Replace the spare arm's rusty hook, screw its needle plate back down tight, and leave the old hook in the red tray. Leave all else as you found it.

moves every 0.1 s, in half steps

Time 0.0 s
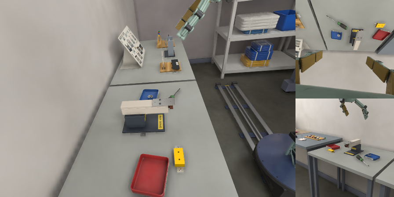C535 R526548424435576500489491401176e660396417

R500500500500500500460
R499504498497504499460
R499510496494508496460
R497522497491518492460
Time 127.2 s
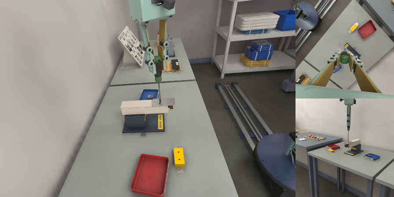C535 R501565389500600500419500442030e608432400

R498500501500420500500
R498500501500418500500
R500500500500418500500
R500498500500420500500
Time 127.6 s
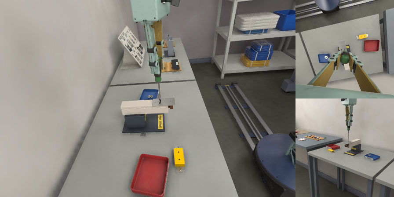C535 R501565389500600500467500406030e607432400

R500498500500436500500
R500500500500466500500
R500500500
hold
R500498500500500500500
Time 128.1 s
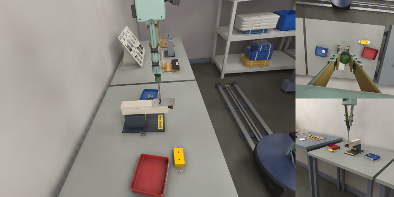C535 R501565389500600500489500401030e608432400

hold
hold
R502490499
R503480501
R503482501
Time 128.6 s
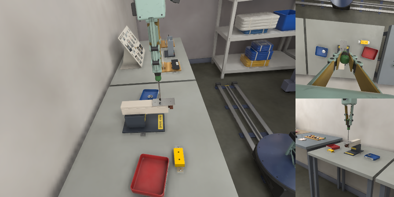C535 R501563389500600500489500401030e608431400

hold
hold
R498498501
R497498499
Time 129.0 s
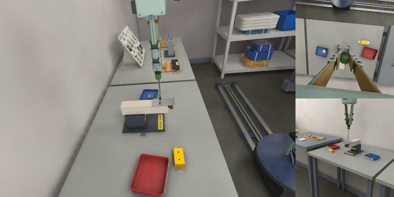C535 R501562389500600500489500401030e609431400

hold
R499504498
R500504500
hold
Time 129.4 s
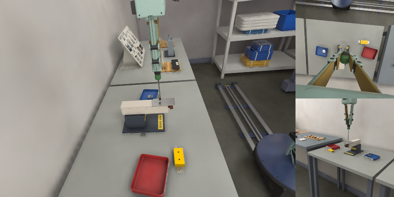C535 R501562389500600500489500401030e608431400

hold
hold
R500504500
R497510499498504501500
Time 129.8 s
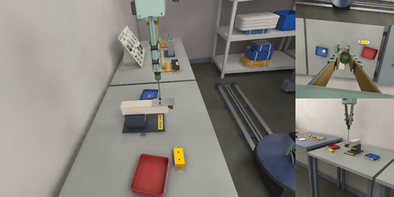C535 R501563389500600500489500401030e608431400

R497508499498532501500
R500502500500564500500
R502498499500580500500
R502500499500580500500
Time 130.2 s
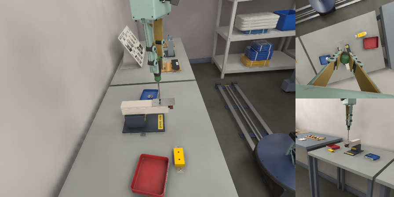C535 R501564389500600499445500416030e608431400

R500500500500580500500
R500498500500580500500
R500498500500580500500
R502500499500580500500
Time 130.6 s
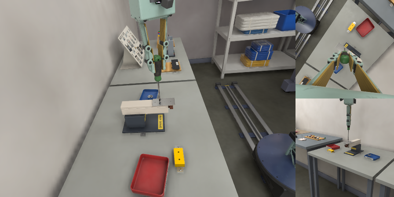C535 R501564389500600499411500455030e608431400

R500500500500582500500
R500500500500582500500
R500500500499580498500
R501500497499580498500
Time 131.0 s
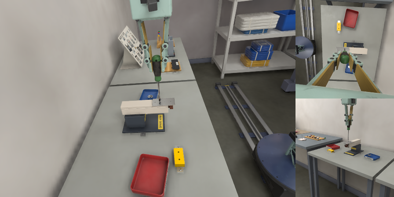C535 R501564389500600499402500522030e608431400

R499500498500582500500
R500498500500582500500
R500498500500582500500
R500500500500580500500
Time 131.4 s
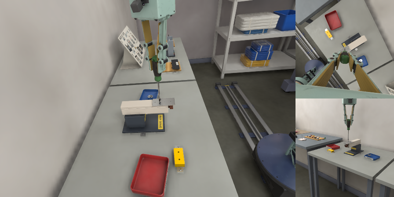C535 R501564388500600500433500575030e608431400

R499500498500580500500
R500500500500580500500
R500500500499582498500
R500500500499582498500
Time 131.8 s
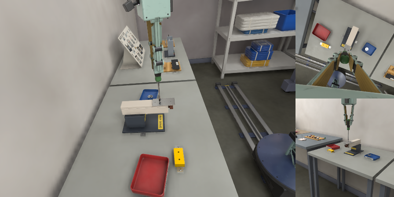C535 R501564388500600500488500599030e608431400

R500500500500582500500
R500498500500582500500
R500498500500580500500
R498500501500580500500
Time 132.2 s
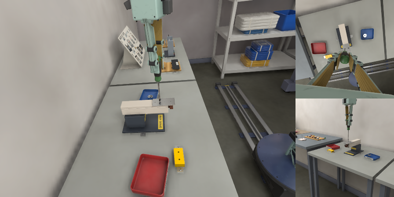C535 R501564388500600500547500588030e608431400

R498500501500580500500
R500498500500582500500
R500498500500582500500
R500498500500582500500
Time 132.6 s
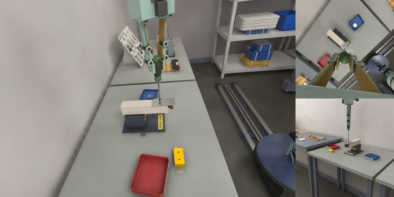C535 R501564388500600500589500545030e608431400

R498500501500580500500
R500500500500580500500
R500500500500572500500
R500498500500542500500
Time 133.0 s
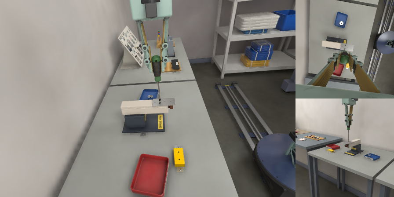C535 R500564388500600500600500496030e608432400

hold
hold
R500508500
R500514500500494500500
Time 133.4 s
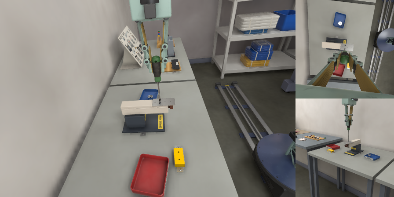C535 R500565388500600500600500490030e607432400

R500512500500466500500
R500502500500436500500
R500502500501422502500
R500500500500420500500
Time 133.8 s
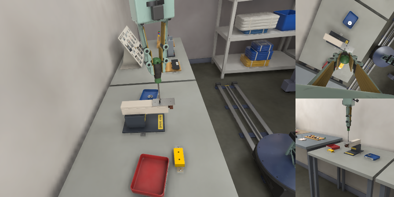C535 R500566388500600500593500536030e607432399

R502500499500420500500
R500500500500418500500
R500500500501418502500
R500500500500418500500
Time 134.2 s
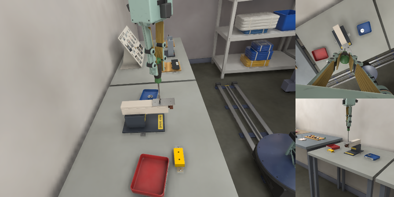C535 R501566388500600500555500584030e607432399

R500500500500420500500
R500500500500420500500
R502498499501418502500
R502500499501418502500
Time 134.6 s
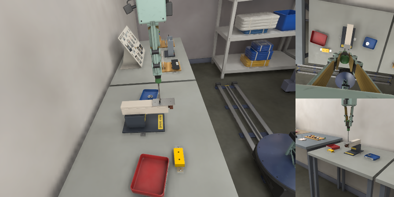C535 R501566388500600500505500600030e607432399

R500500500501418502500
R500500500500420500500
R501500502500420500500
R501498502501418502500
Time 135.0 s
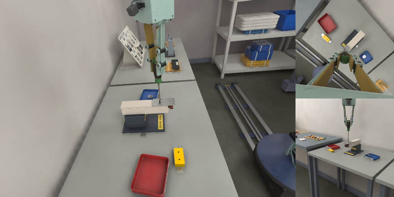C535 R501566388500600500440500580030e607432399

R500498500500418500500
R500500500500420500500
R500500500500420500500
R501498502501418502500
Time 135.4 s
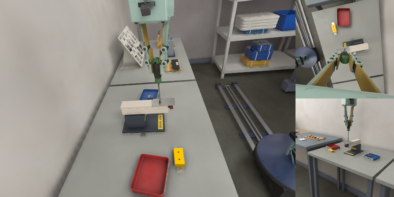C535 R501566388500600500408500539030e607432400

R501498502500418500500
R500500500500418500500
R498502501500420500500
R500500500500420500500
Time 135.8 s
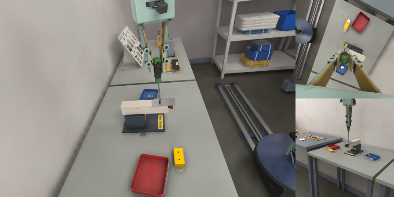C535 R501566389500600500404500471030e607432400

R500498500500418500500
R500498500500418500500
R498500501500418500500
R498500501500418500500
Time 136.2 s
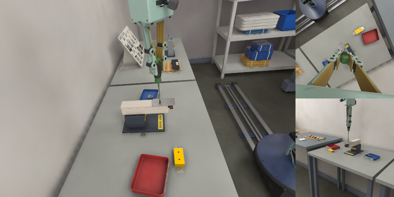C535 R501566389500600500439500421030e607432400

R500500500500418500500
R500500500501418502500
R500500500500430500500
R500500500500460500500
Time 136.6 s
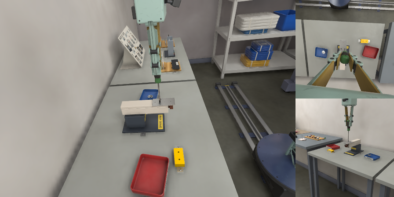C535 R501566389500600500485500401030e607432400

hold
hold
R500500500500500500500
hold
R500498500
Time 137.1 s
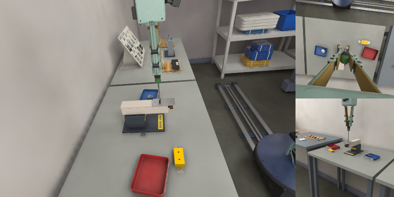C535 R501566389500600500491500400030e607432400

R500492500
R500486500
R500484500
R500488500
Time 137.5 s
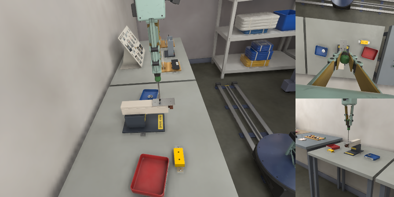C535 R501564389500600500491500400030e608431400

hold
R500500500500498500500
hold
hold
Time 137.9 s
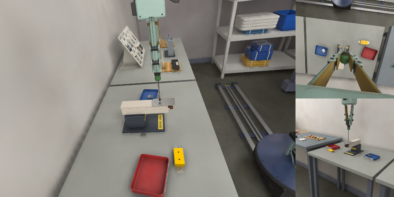C535 R501564389500600500492500400030e608431400

R500502500
hold
R500502500
hold
hold
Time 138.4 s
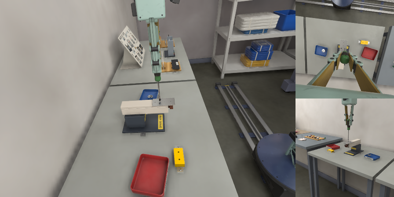C535 R501564389500600500492500400030e608431400

R500490500
R501478502500504500500
R504468513504516499500
R511468528506532500500
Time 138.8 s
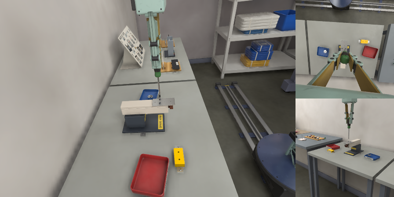C535 R501559391500600501483501401030e609430400

R519476544513550500500
R525484557516562499500
R524496562519568500500
R525508564519570500500
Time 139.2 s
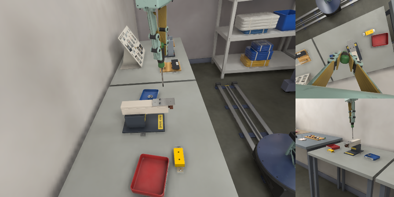C535 R505557401501600510446509416030e613427402

R525520564521570501500
R525530564523570501500
R526540561526568502500
R527548563526566502500
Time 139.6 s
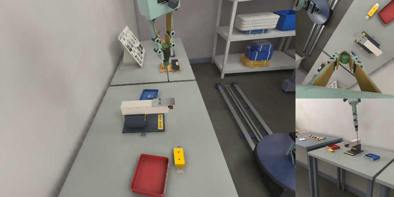C535 R511564416509597524409518462030e610429403

R525560564527566504500
R525570564529566505500
R526582561532564507500
R526590561534562508500
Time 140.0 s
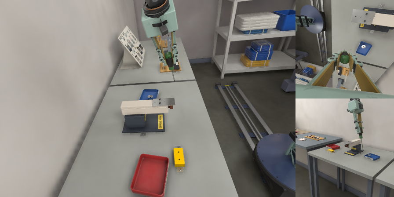C535 R517579429519591536402516513030e602438404

R524602562537560509500
R523610560537556509509
R522600548530544507500
R515586535521530506500
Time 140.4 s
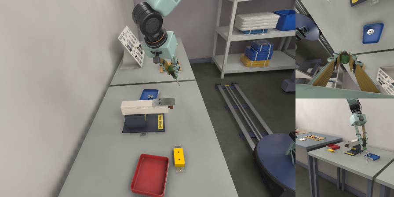C535 R521600441530583547414503550031e589454405

R508558518512514505500
R501536504
R494522489496500506500
R488524481490500507500
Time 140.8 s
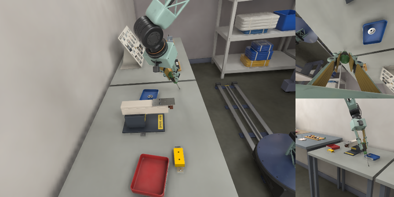C535 R521608441530583547416500554031e584460405

R484528476486500509500
R483534474482500510500
R484538476480500511500
R484540476479500513500
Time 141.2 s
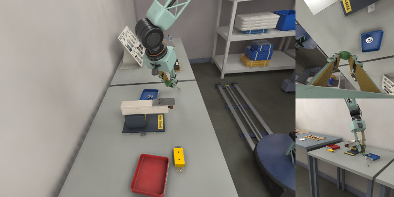C535 R518614436525588540416500554031e584461406

R484544476479500513500
R486546477480500515500
R488548481480500515500
R491548484479500513500
